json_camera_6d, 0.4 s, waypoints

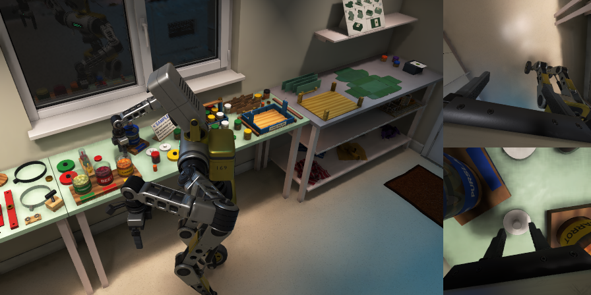R -559 27 1974, -1 79 62, 62 49 -61, 48. L -275 288 1199, -1 79 62, -4 -62 79, 110. Base. Camera 1307, 1 -79 -62
{"right": {"position": [-0.559, 0.027, 1.974], "rotation": [0.785, -0.373, 0.495, 0.620, 0.491, -0.613], "gripper": 0.048}, "left": {"position": [-0.275, 0.288, 1.199], "rotation": [-0.999, 0.011, -0.038, -0.037, -0.617, 0.786], "gripper": 0.110}, "base": [0.000, 0.000, 0.000]}

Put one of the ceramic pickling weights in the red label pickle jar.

{"right": {"position": [-0.561, 0.051, 1.991], "rotation": [0.790, -0.369, 0.490, 0.613, 0.494, -0.616], "gripper": 0.048}, "left": {"position": [-0.275, 0.288, 1.199], "rotation": [-0.999, 0.012, -0.037, -0.037, -0.617, 0.786], "gripper": 0.110}, "base": [0.000, 0.000, 0.000]}
